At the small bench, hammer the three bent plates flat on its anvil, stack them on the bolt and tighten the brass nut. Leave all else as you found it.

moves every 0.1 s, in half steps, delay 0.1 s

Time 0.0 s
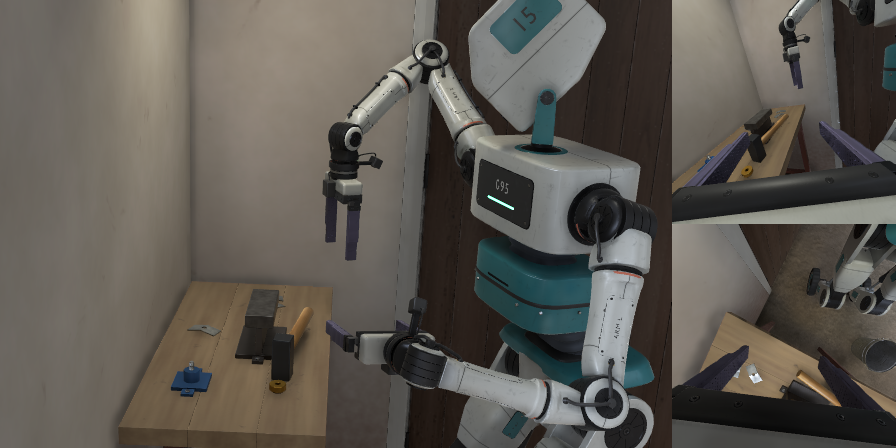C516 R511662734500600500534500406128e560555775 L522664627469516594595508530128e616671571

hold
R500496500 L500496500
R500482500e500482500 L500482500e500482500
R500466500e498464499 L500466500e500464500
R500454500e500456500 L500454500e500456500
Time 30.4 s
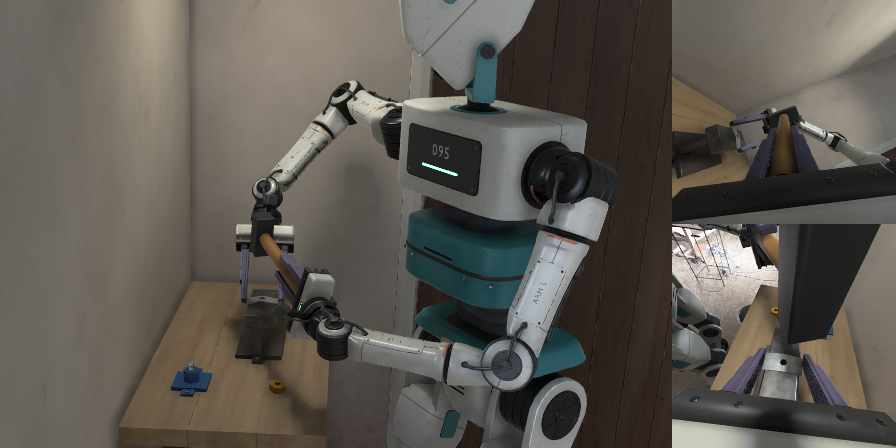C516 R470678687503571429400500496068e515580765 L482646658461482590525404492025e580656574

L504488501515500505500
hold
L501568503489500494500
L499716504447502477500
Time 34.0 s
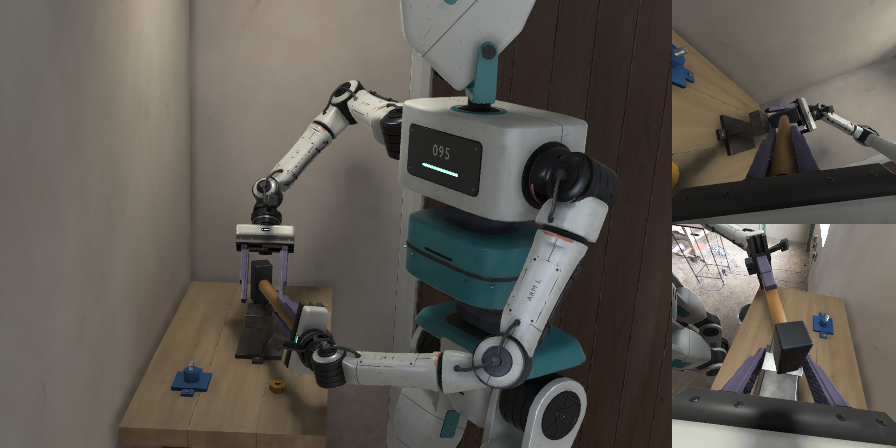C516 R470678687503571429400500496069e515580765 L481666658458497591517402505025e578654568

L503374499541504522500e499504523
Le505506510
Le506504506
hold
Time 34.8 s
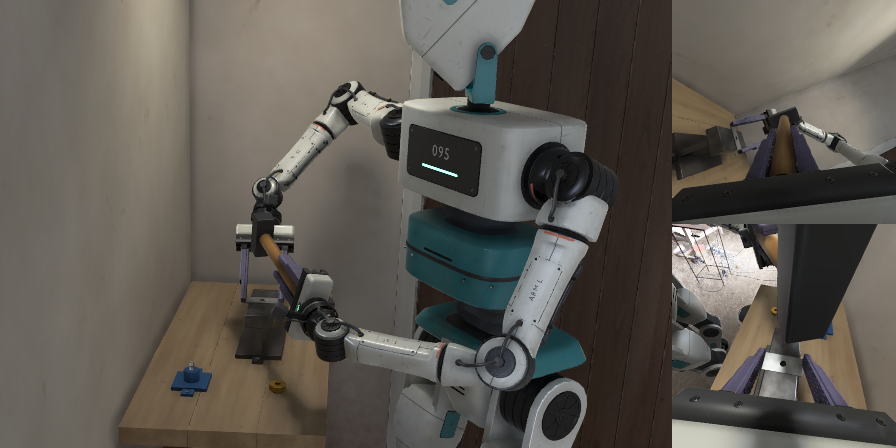C516 R469677686502571429400500497069e515580765 L482646656462481591526404491025e577653566

R457472430502510501500 L539486399521522507500
R451490417500512500500 L535486404519518506500
R446500413500514500500 L521486442517510505500
R443502415500514500500
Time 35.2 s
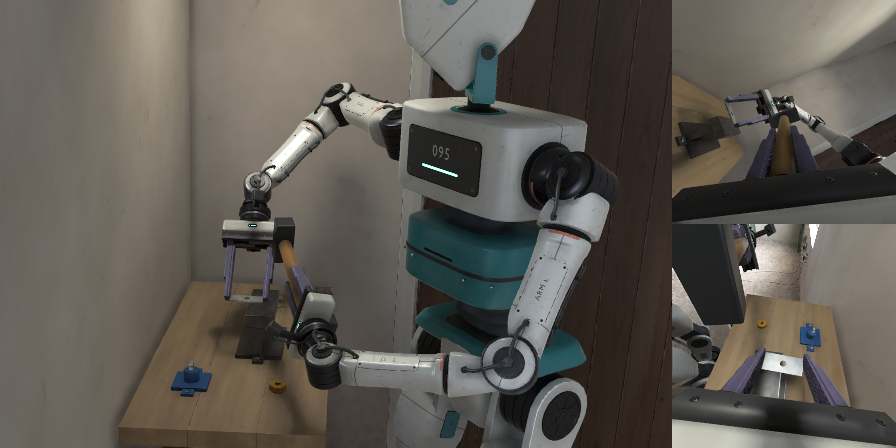C516 R461672672498571430400500503069e508582762 L489646638477476594526405482025e577650559

R445502415500514500500 L502486501
R446504413499516502500
R446508413499516502500
R447516418499514502500
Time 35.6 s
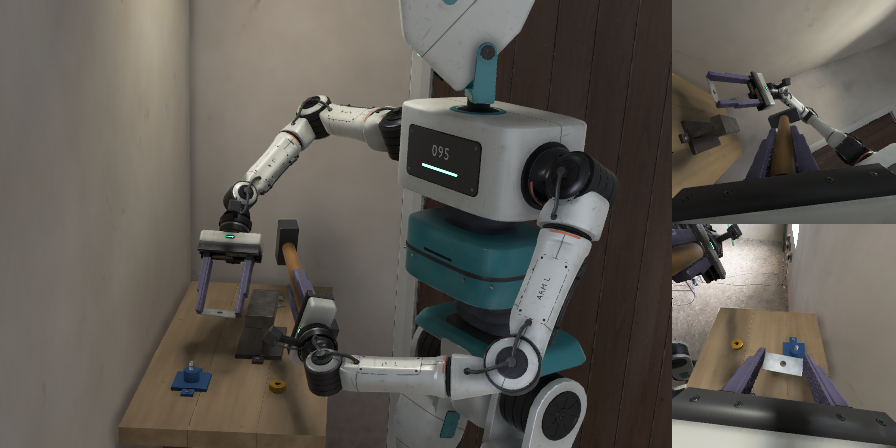C516 R449673653491571430401500514069e494589753 L489646636478475594526405481025e578650558

R454540433500514500500e445528442 L502486501515500500500
R467562452500514500500e454526445
R483566476499512502500 L502488501
R497558497500508500500
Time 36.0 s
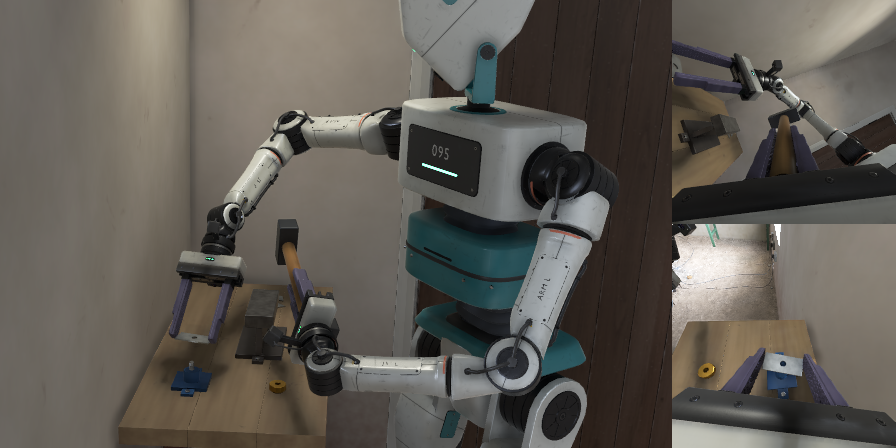C516 R438683636483571431403500524069e480597739 L489645636477475594526405481025e578649558

R500534506
hold
hold
hold
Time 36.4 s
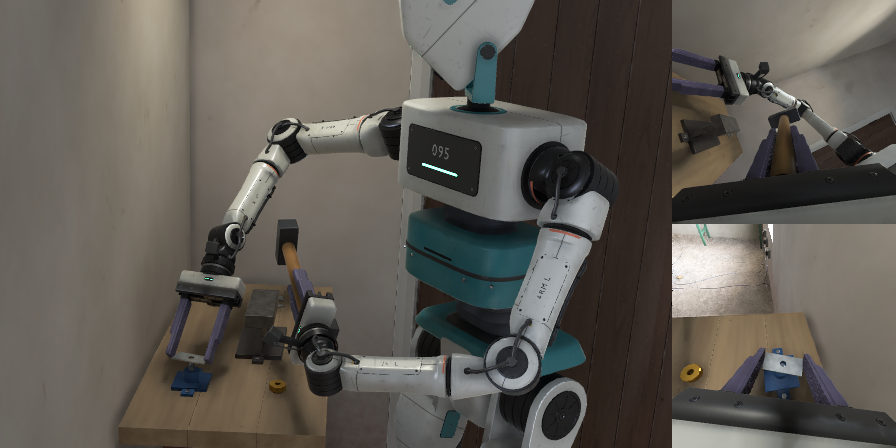C516 R438690637481571432404500527069e480599737 L489645636477475594526405481025e578649558

R502500501
hold
L502484501
L504482501
hold
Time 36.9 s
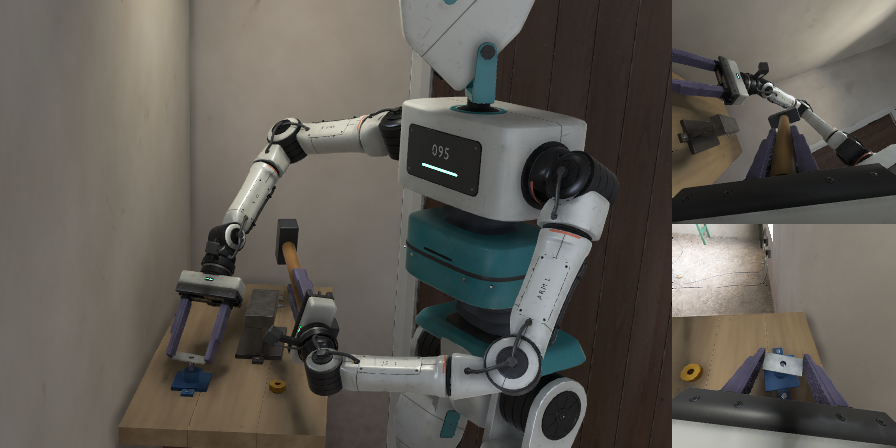C516 R438690637481571432404500527069e480599737 L490645636477475594526405481025e578649558

hold
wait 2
R500502500
R500506500
R503510499
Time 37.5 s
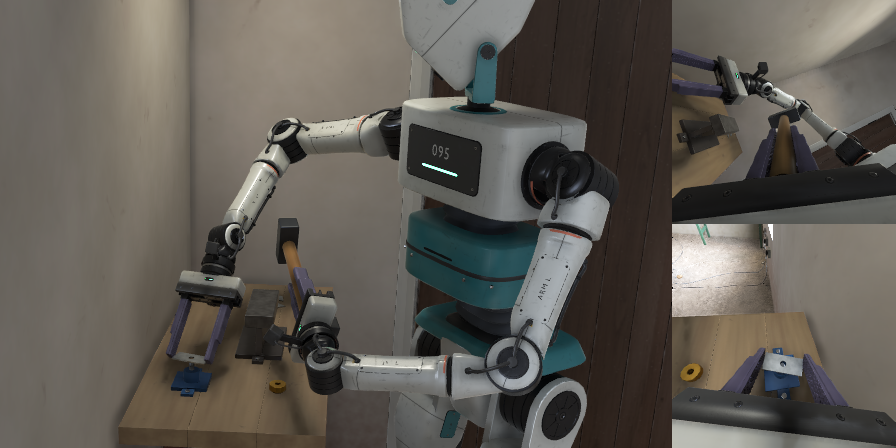C516 R438690637481571432404500527069e480599737 L490645636477475594526405481025e578649558

R503512499
R502518501
R500522500
R500516500
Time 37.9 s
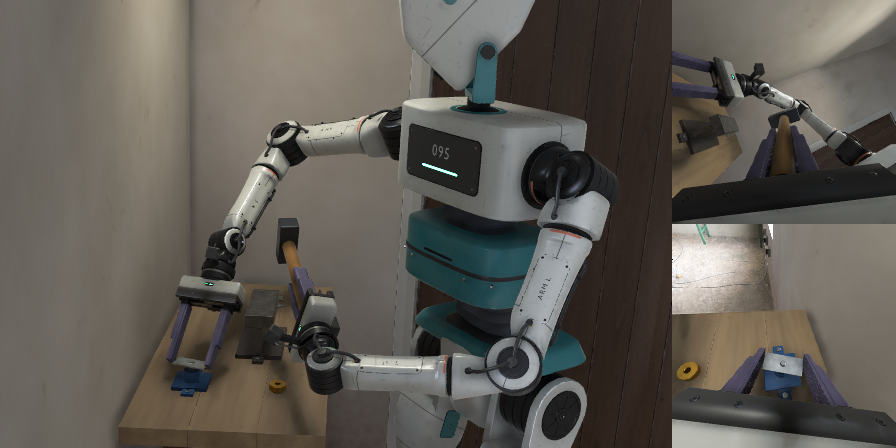C516 R438694637482571432404500527069e480602736 L490645636477475594526405481025e578649558

hold
hold
hold
R500498500500500500512
hold
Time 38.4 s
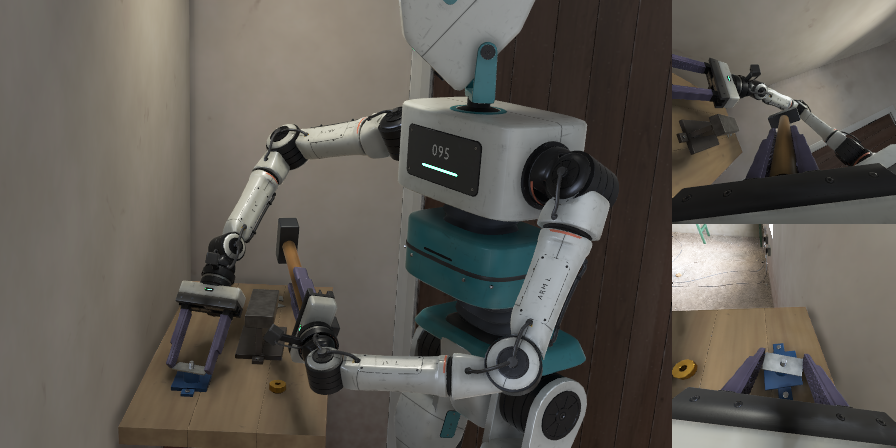C516 R438695637481571432404500527069e480602736 L490645636477475594526405481025e578649558

hold
hold
R502500501
hold
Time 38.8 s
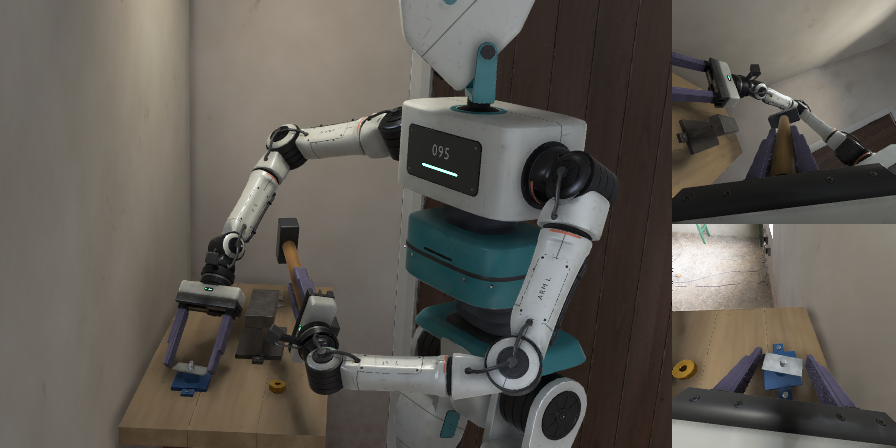C516 R438695637481571432404500527081e480602736 L490645636477475594526405481025e578649558

R502476501502498501505
R502432501503494503500
R504404508509488505500 L502486501
R511404525517478505500
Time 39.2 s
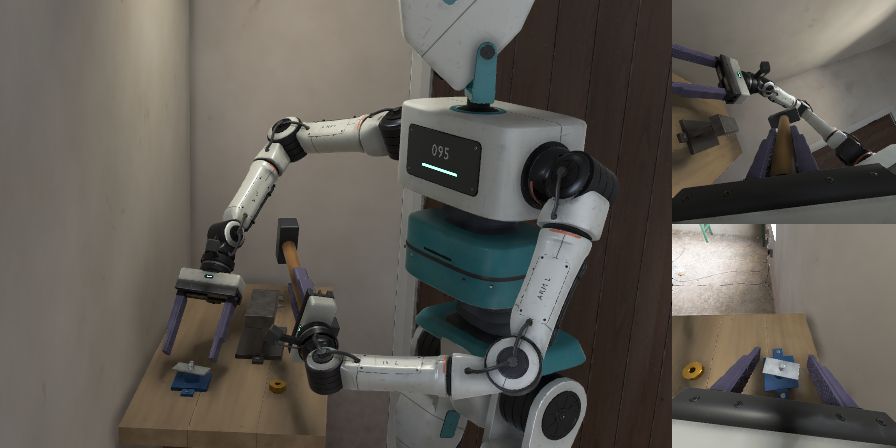C516 R439683638483573433403497522086e481596740 L490645636477475594526405481025e578649558

R520422548519472506500
R529450574519470506500
R533474593519468506500
R537490600517466505500
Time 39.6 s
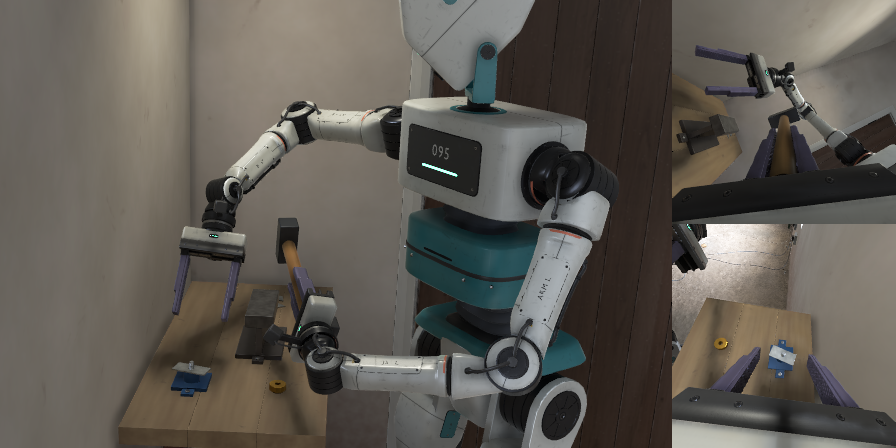C516 R443671650491580441400491503086e486590747 L490645636477475594526405481025e578649558

R538500603515466505500
R538504603516468503500
R537502602516468503500
R536502604516466503500
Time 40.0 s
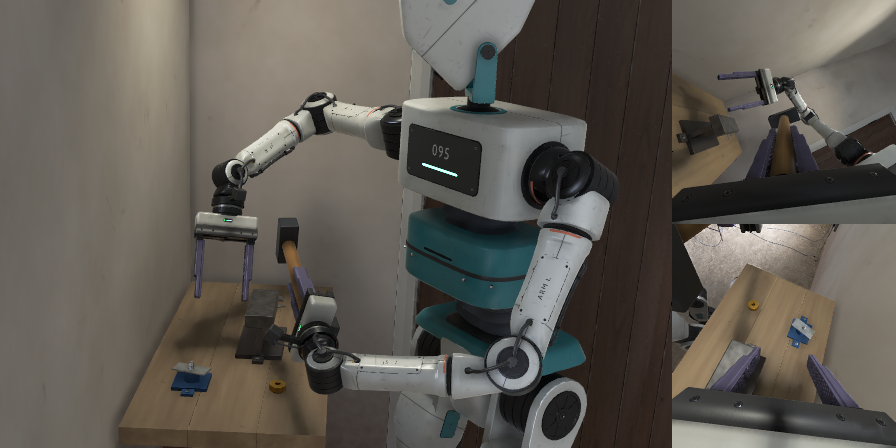C516 R452671676503587452404488474086e500585758 L490645636477475594526405481025e578649558

R536502604515466500500e542490526
R536502604513466500500e541494524
R536502604513466500500e538494519
R536502604513466498500e535492515
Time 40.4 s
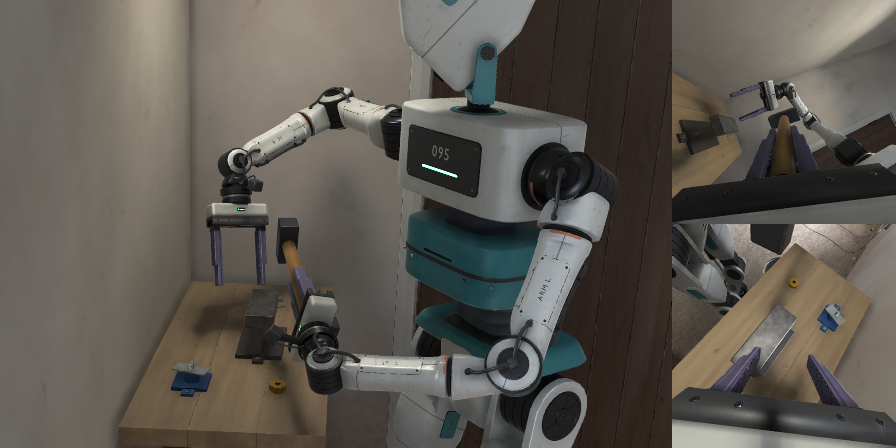C516 R459671699513592462414491449086e509582763 L490645636477475594526405481025e578649558

R538502603513464498500
R536500604511464497500
R536502604509468497500
R534508603508474496500
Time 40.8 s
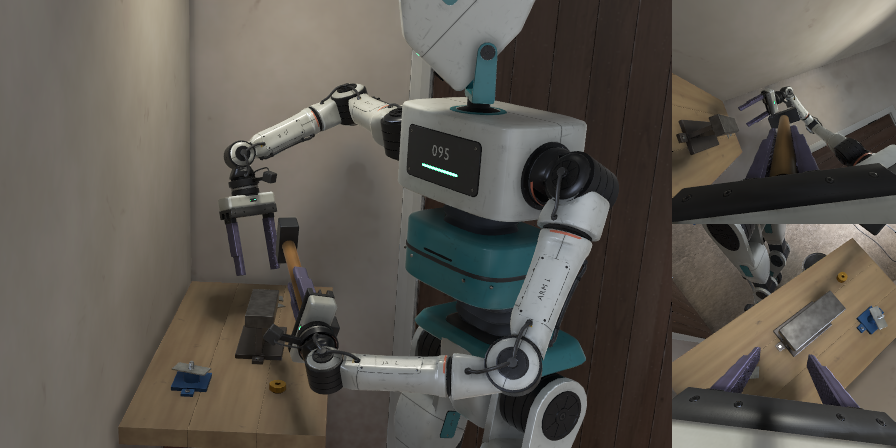C516 R467672722523594474430497428086e516580766 L490645636477475594526405481025e578650558

R531526594505482497500
R527550578e513502504
R518574554502498501500e496508499
R508592528e467514492
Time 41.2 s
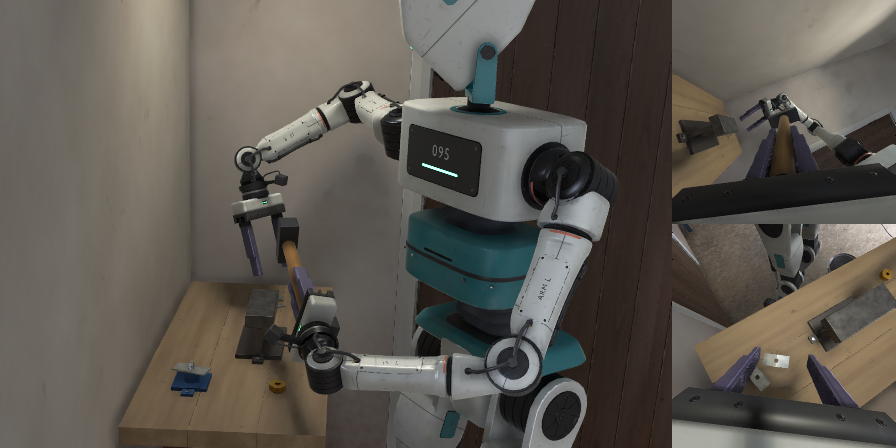C516 R472682739525594478436499423086e519580766 L490645636477475594526405481025e578650557

R503592509e452516485
R497578501e452516485
R502554501
R500522500
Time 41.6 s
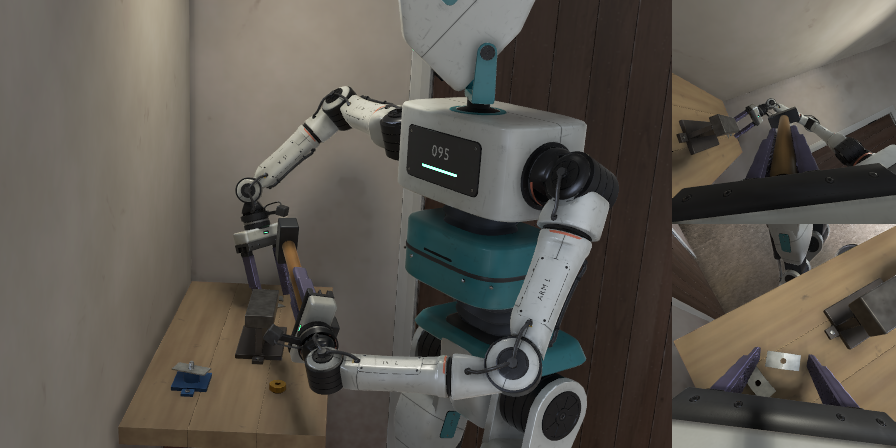C516 R472699741526594478436500423086e509584763 L489645636477475594526405481025e578650558

hold
hold
hold
R499510497
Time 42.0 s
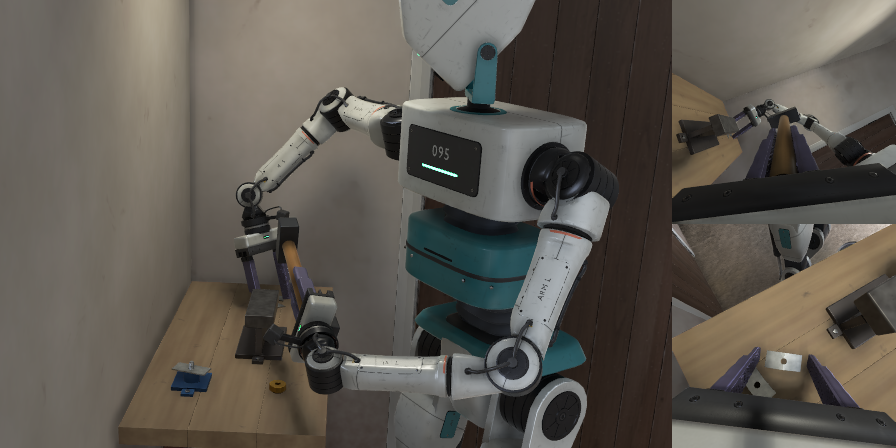C516 R473700741525594479436500423086e509584763 L490645636477475594526405481025e578650558

R498520499
R500514500502500501472
R502504501
R502500501500500500500
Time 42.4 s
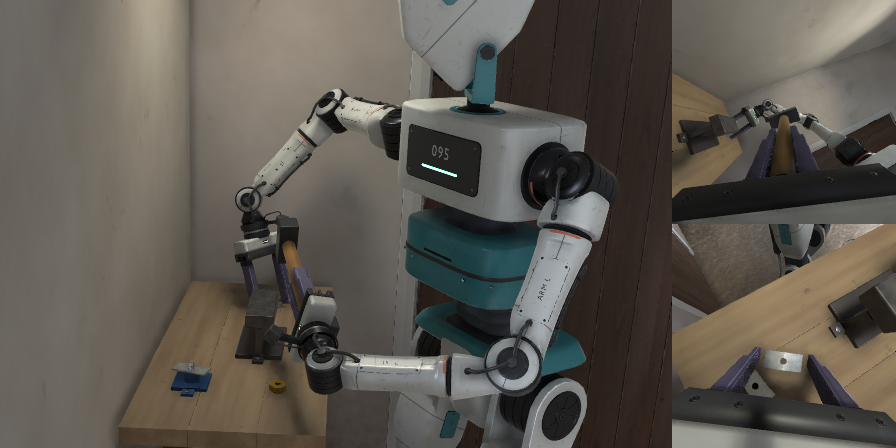C516 R472703741525595479436500423086e507585762 L490645636477475594526405481025e578650558

hold
hold
hold
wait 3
R501458498500508500500
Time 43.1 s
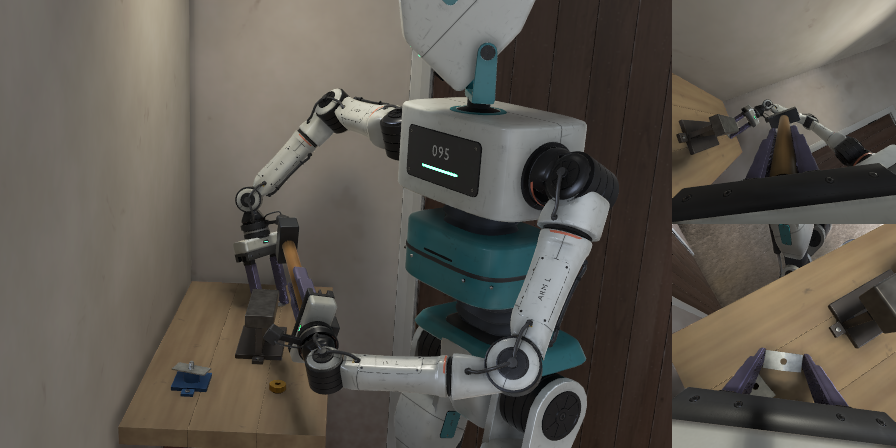C516 R472703741525594479436500423068e507585762 L490645636477475594526405481025e578650558

R499416496502516501500
R499400496501522503500
R499402489502528501500e569478520
R498412468500532500500
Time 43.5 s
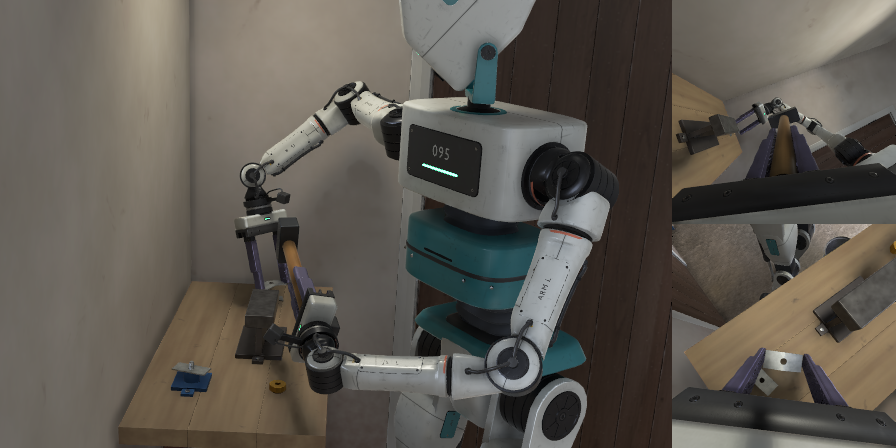C516 R472683739520595477425500434068e521579767 L490645636477475594526405481025e578650558

R497426444500532500500
R498450422500532500500
R496472408500532500500
R496488402498532499500
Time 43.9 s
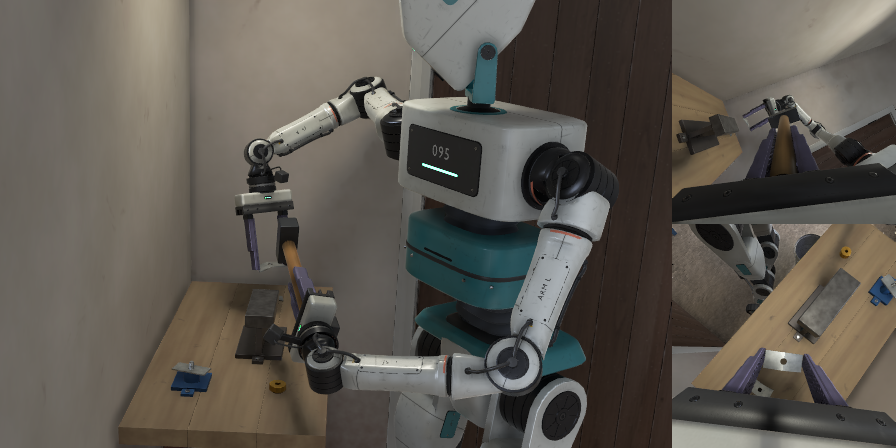C516 R471672724514596474411500454068e525577768 L490645636477475594526405481025e578650558

R496496400497532501500e480508496
R496500400497532501500e478510497
R496500400496534501500e467512492
R494504401496534499500
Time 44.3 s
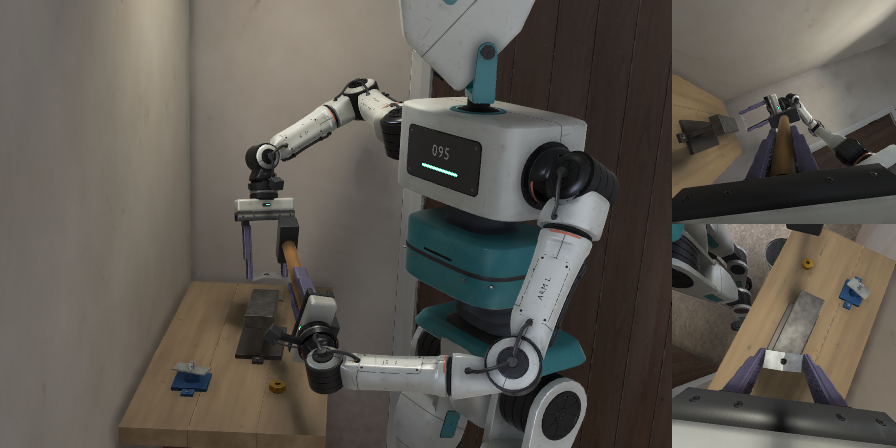C516 R470672702506595470403500478068e519578766 L490645636477475594526405481025e578649558

R496512408496530499500
R497524436496522501500
R499534470497514501510
R501524492498508499500 L502488501
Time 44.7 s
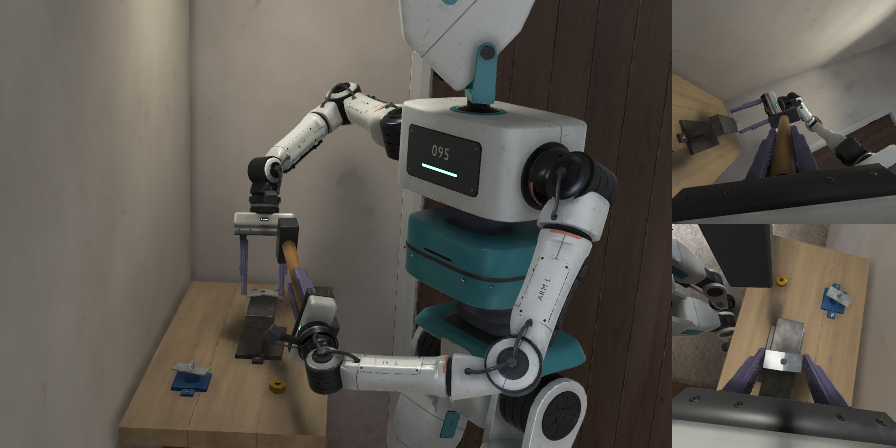C516 R470677687501595467400500495068e510581763 L490645636477475594526405481025e578650558

R501508498
hold
hold
R503502499487500500500
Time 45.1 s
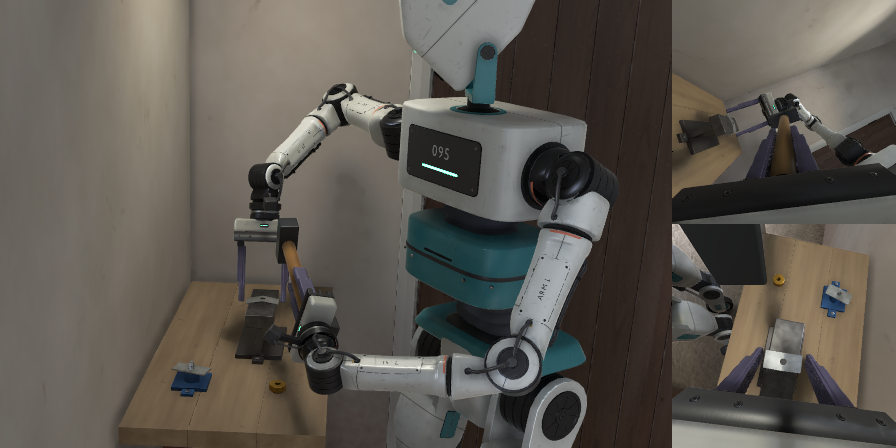C516 R470678687501594467400500496078e510581763 L490645636477475594526405481025e578650558

R502504494475500498500
R501502498471500499500
R500498500471500499500 L499488508
R500496500470500501500 L486488544510492501500
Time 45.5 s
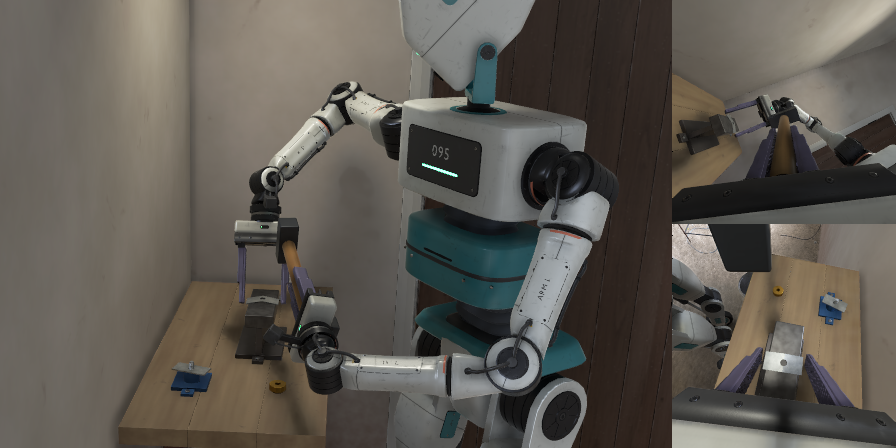C516 R470679687502587451400501496078e513580764 L489645636477475594526405481025e578650558

R500496500470500501500 L472488581507482498500
R502496501471500499500 L466488600507478498500
R501496498473498500500 L468488595508482501500
R501496498483498501500 L484486558511492504500
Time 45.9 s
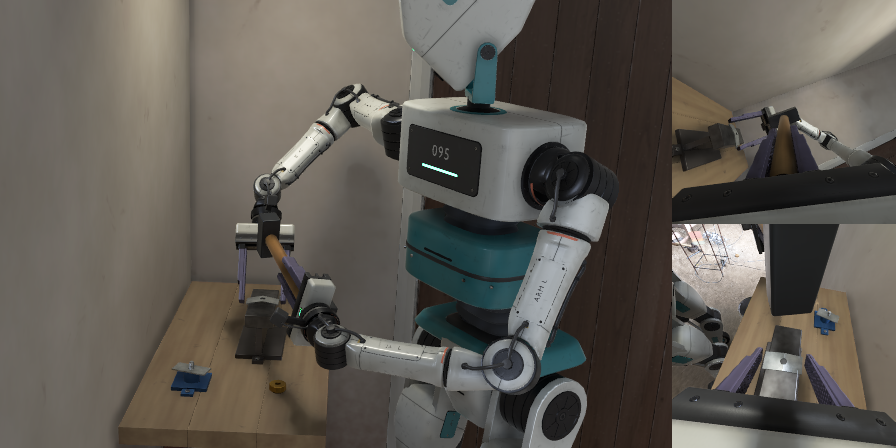C516 R470678687503572431400500496078e517583766 L482645655461481590524403490025e577653566

L498486520513500506500
hold
R501498498500500500480
L502486501
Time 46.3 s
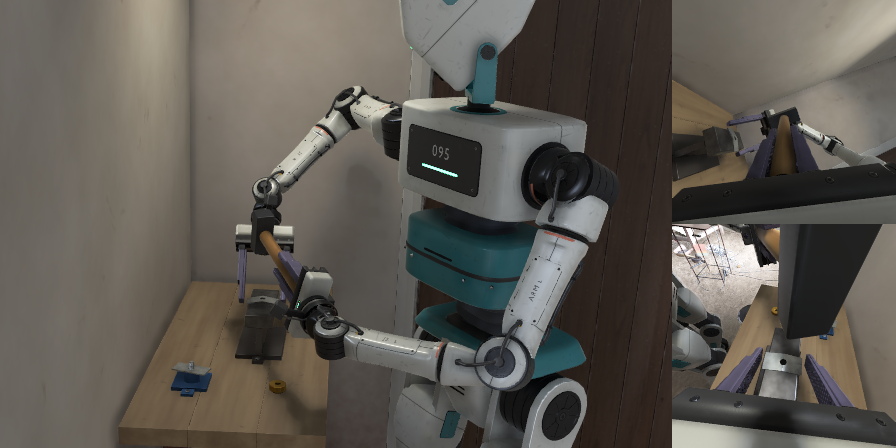C516 R470678686503571429400500496078e517583766 L481645658461481590525404490025e577653567

hold
hold
hold
hold
L501642504467502485500
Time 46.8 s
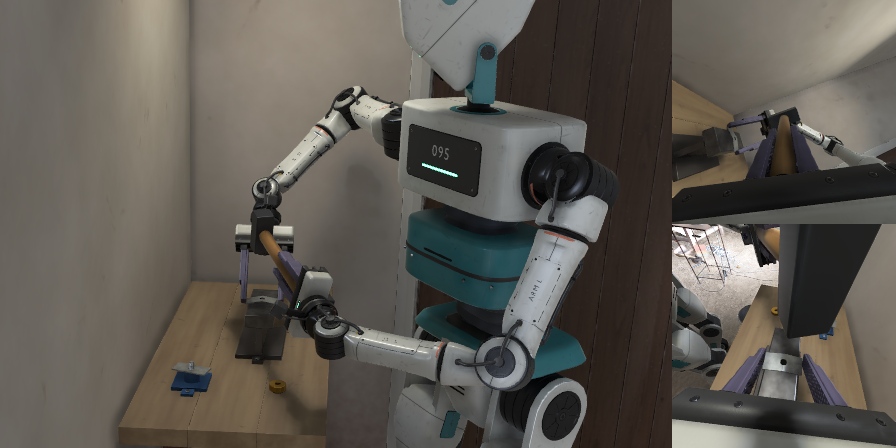C516 R469678686503571429400500496068e517583766 L481645658461481590525404490025e577653567

L500748500438502472500
R500502500 L501576492488498492500
L501356490547494517500
L499314496544498520500
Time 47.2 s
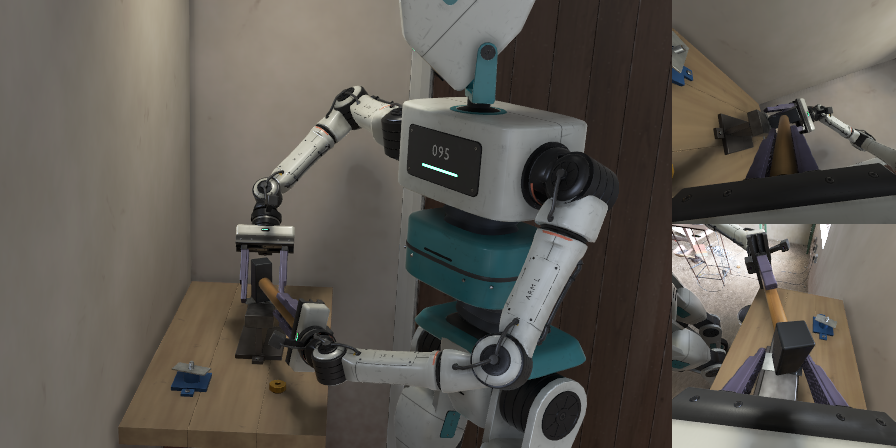C516 R470678686503570429400500495068e517583766 L480658658458495591518402502025e576652565

L505408497532504517500
L504642508469502484500
L497734501435500473500
L505544497496502499500
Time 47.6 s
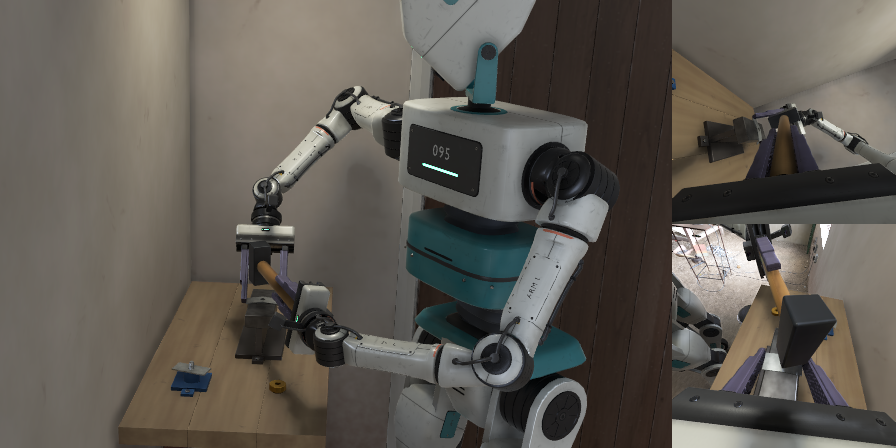C516 R470678687503571430400500496069e517583766 L479666657460500592517402508026e574651566

L511350504545502517500
L502310507542502520500
L503400499534504519500
L501638504471500485500
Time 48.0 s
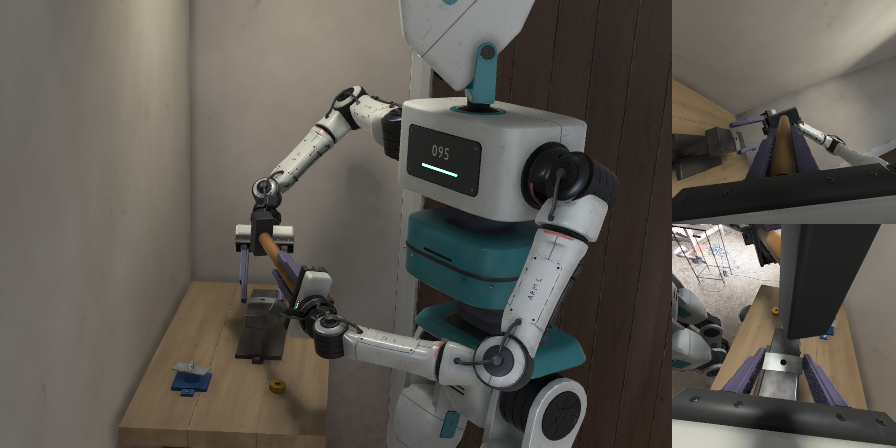C516 R470678686503571429400500495068e517583766 L481645657462480590526404489025e576652566

L497728503438500472500
L503538499496502499500
L508350501547500517500
L499310504542500520500
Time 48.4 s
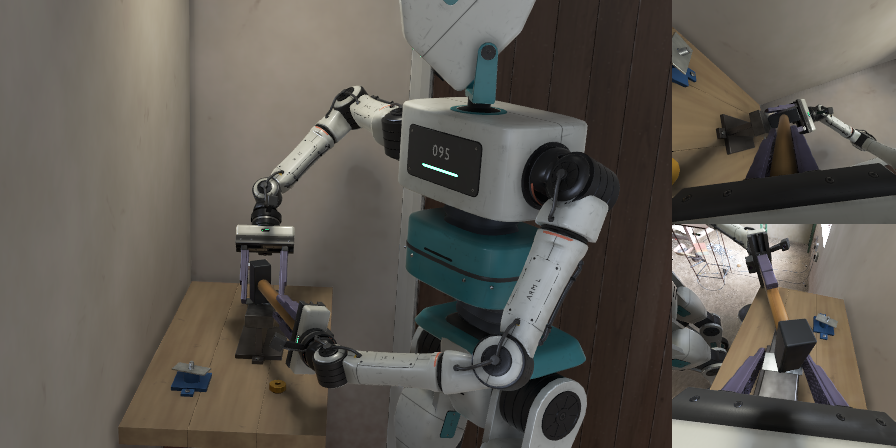C516 R470678686503571429400500495069e517583766 L481666657459498591516401505025e576653568

L504398499534504519500
L504638506473502485500
L495728503440498472500
L502538501497500497500
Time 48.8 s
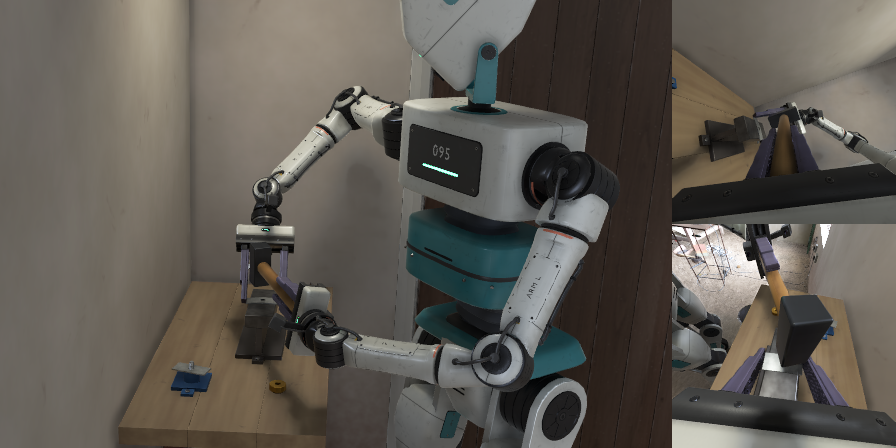C516 R470678687503570429400500496069e517583766 L480667657462500593519402507025e573651566

L503344503544494514500
L499306504541500522500
L501398498536506520500
L502638507473502485500
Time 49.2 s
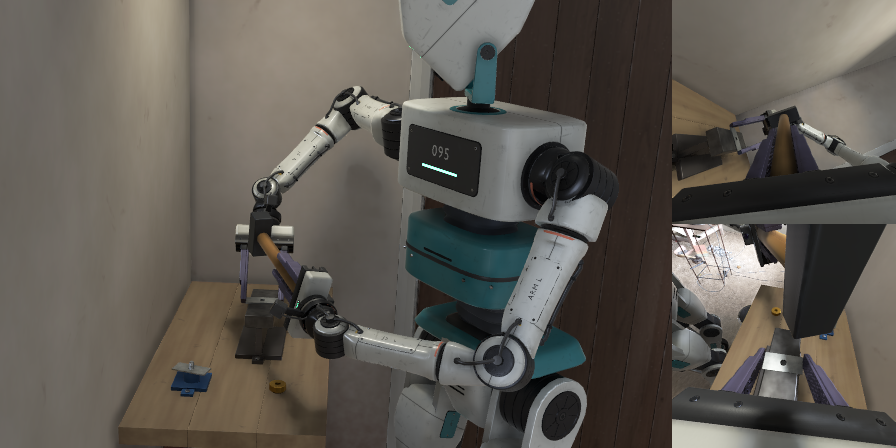C516 R470678686503571429400500496069e517583766 L481645657462480590526404490025e576652565

L497730503438498472500
L503538499496500499500
R502498501497498501500 L504490499507498498500
hold
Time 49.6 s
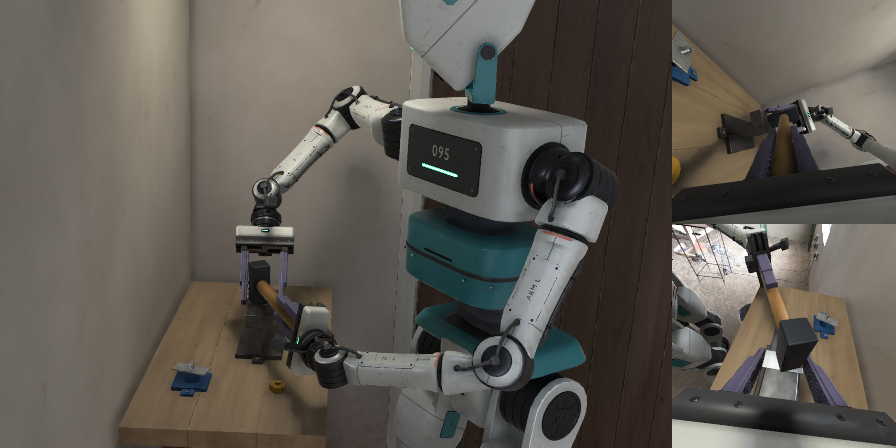C516 R470678687503571430400500495069e517583766 L481666658460502592516402509025e575651564

R500498500500502500500
hold
hold
L503448505515500505500
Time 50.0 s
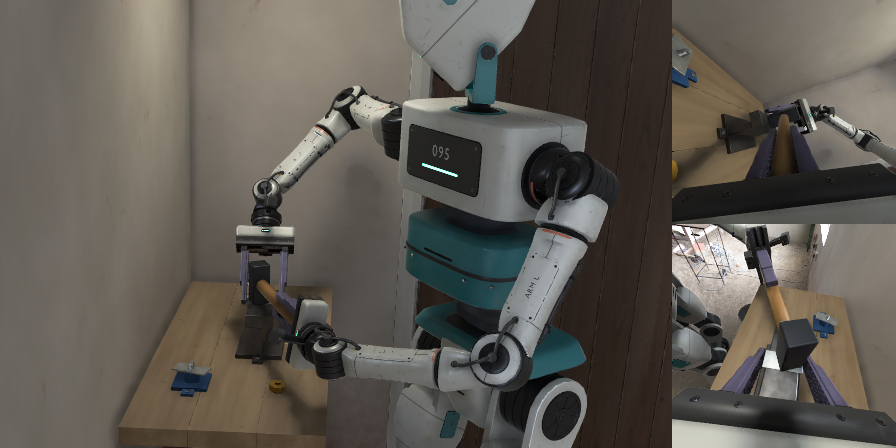C516 R470679687503571430400500496069e517583766 L481667657461500592516402507025e574651565

L506406508526500510500
L508370509536502520500
L511380510538502520500
R500500500 L506426506525500512500
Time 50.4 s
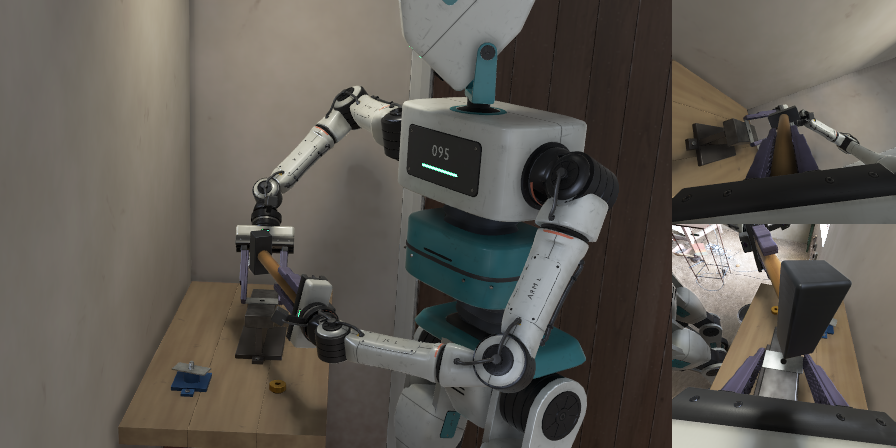C516 R470678687503571430400500496069e517583766 L482648659461486591523403495025e576652565

L501468503
hold
hold
hold
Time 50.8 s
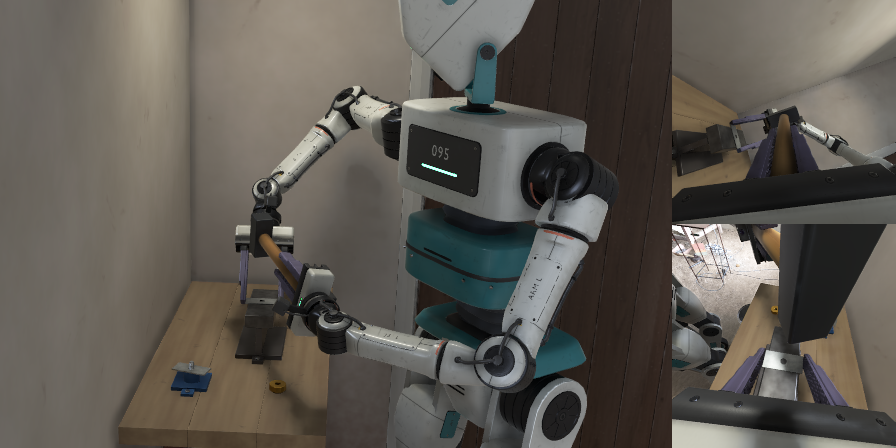C516 R469678687503571430400500496069e517583766 L481645659460485590523403494025e576652564

hold
L503642499469502486500
L504746493439502474500
L503574490488500492500
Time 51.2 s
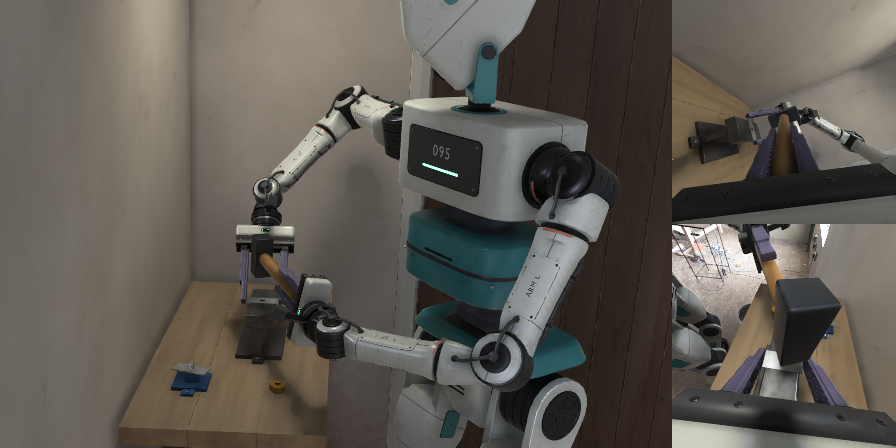C516 R470678687502571430400499497068e517583766 L482666659462503593518402510026e573650564

L500354500542496513500
L499316504539498521500
L504382499539504521500
hold
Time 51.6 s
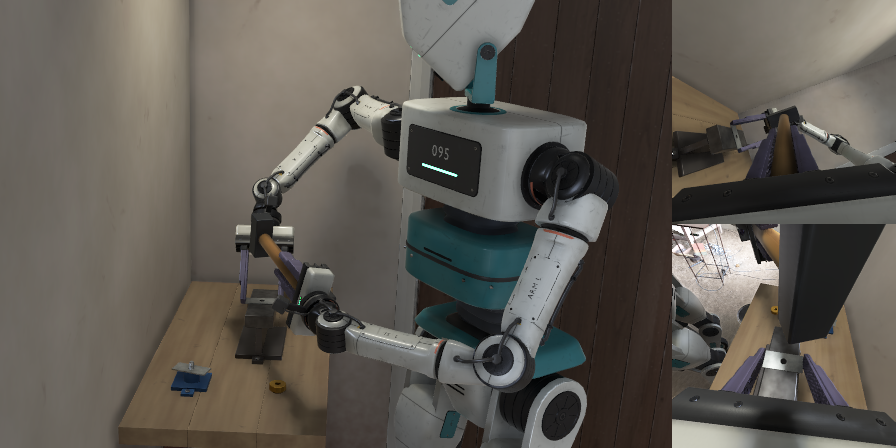C516 R470678687503571430400500496069e517583766 L482646659461483591524403492025e576652566

hold
R486478477500504500500 L533450475518508508500
R470460450502508501500 L567428448522516509500
R454468427501510503500 L576422434522518509500
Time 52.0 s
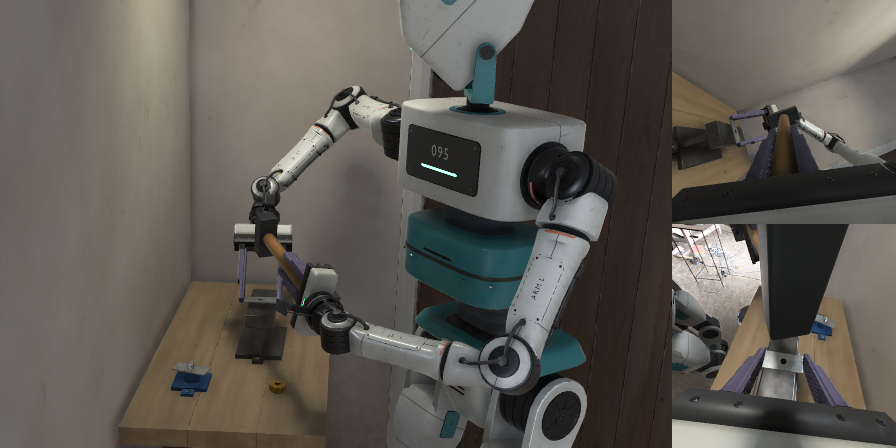C516 R466674682500571430400500499069e515582765 L488641653465483592523403491025e580650558

R449490416500512500500 L571428435521518507500
R445502415500514500500 L570428438519516506500
R445504415499514502500 L567428442519516506500
R446504413499514502500 L543450463517510505500
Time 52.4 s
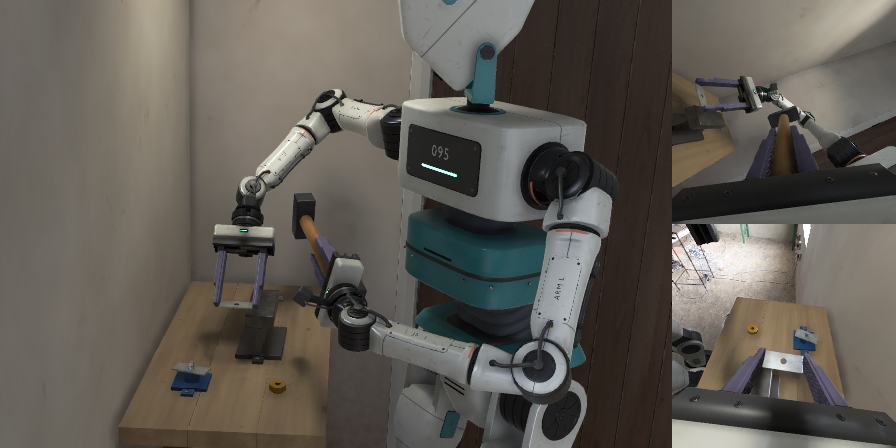C516 R455674663494572430400500508069e500586758 L503629639477479595522404484025e588646546

R446504413500514500500 L516474488
R445510417500516500500
R448520420499516502500
R458544436499514502500e442520439
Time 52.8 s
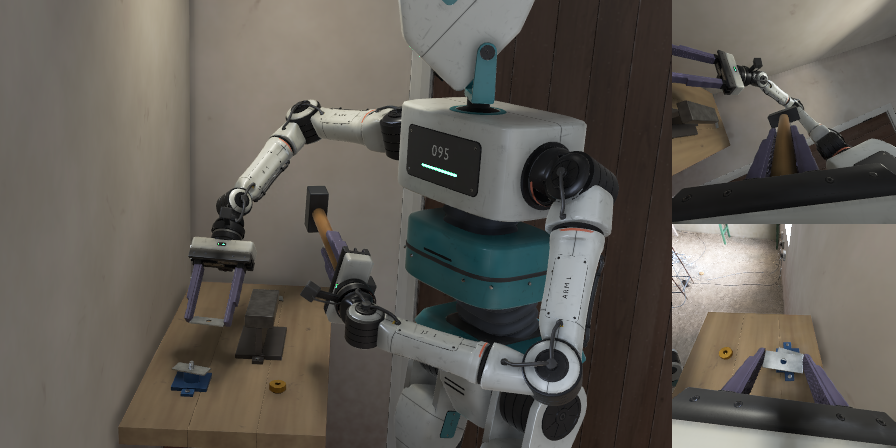C516 R443676644487572431402500519069e486591746 L505627637478478595523404484025e589645544

R470566457499514502500e451520442
R483568480499512502500e469520459
R494558498e483520474
R500534506e495512490
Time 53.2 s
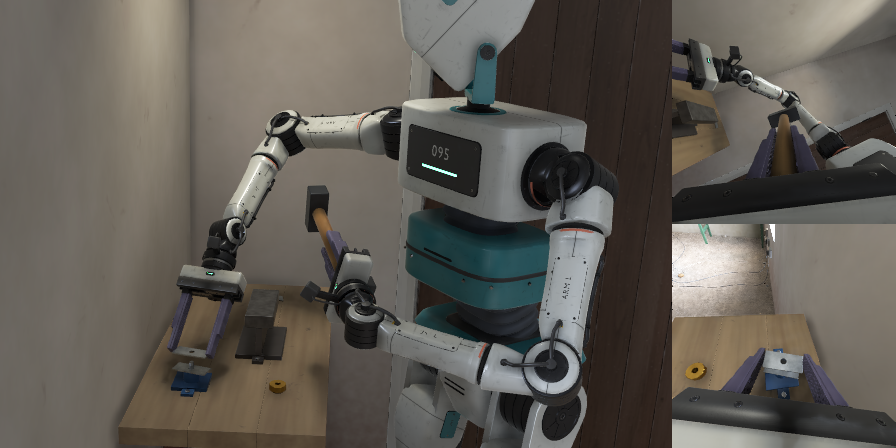C516 R439689638481571432403499526069e479595737 L505627637478478595523404483025e589645544

R501510504500502500500e502506501
L502488501
hold
hold
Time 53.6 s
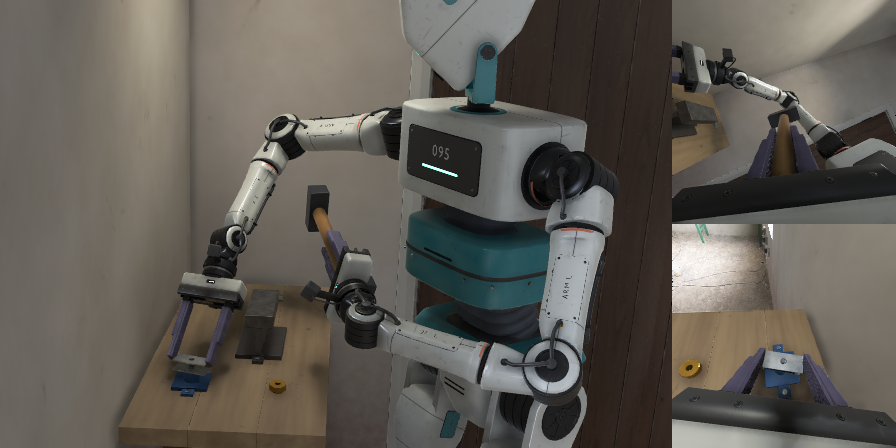C516 R439691638481571432404500527069e479597736 L505627637478478595523404483025e589645544

hold
hold
R500500500
hold
R502500501
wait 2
R501498496
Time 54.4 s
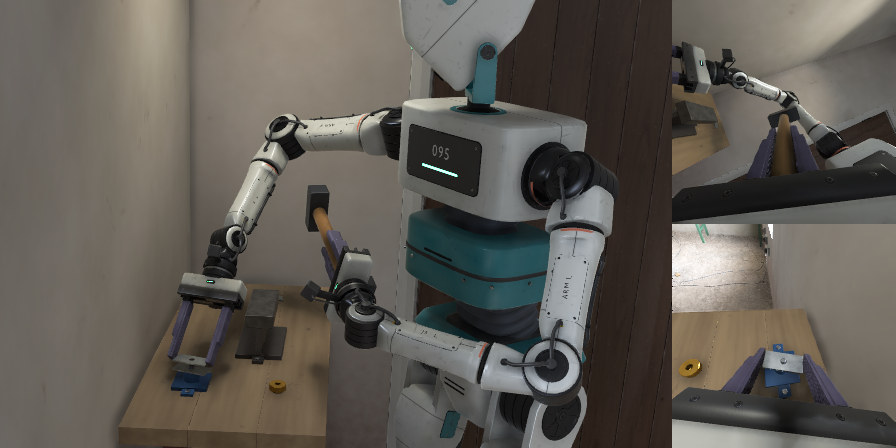C516 R439692638481571432404500527069e479597736 L505627637478478595523404483025e589645544

hold
R501502496
R501508498
R501512498
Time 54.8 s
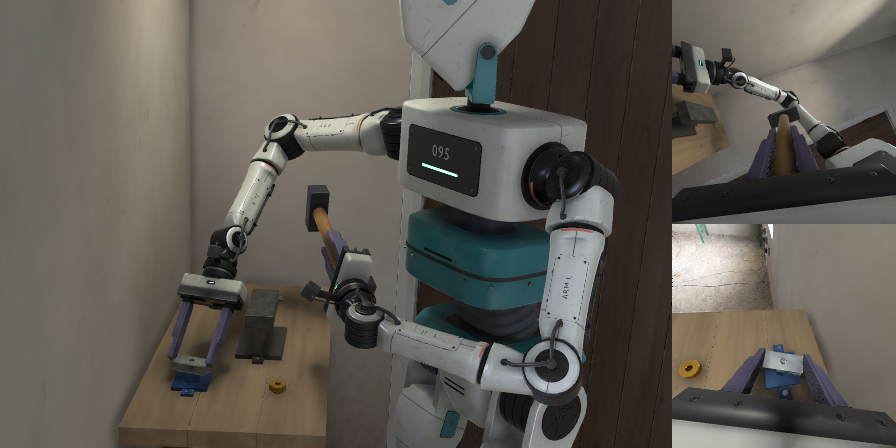C516 R439692638481571432404499527069e478597736 L505627637478478595523404483025e589645544

R501510498
R500504500
hold
hold
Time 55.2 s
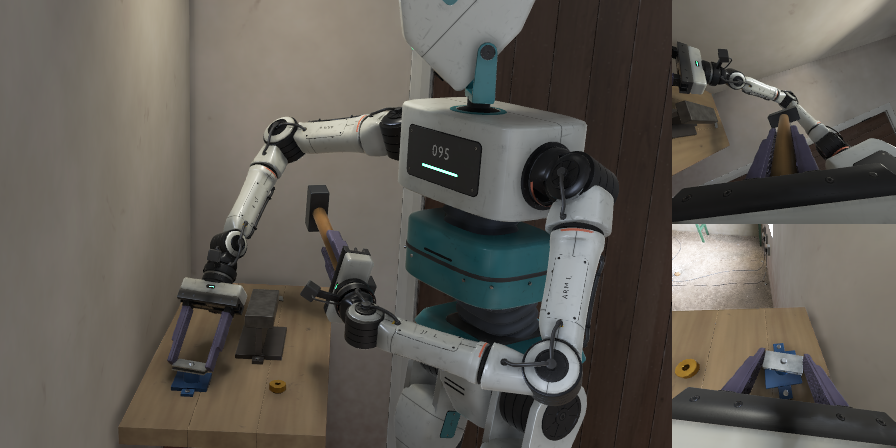C516 R439694638481571432404499527069e478598735 L505627637478478595523404483025e589645544

R500500500500500500512
hold
hold
hold
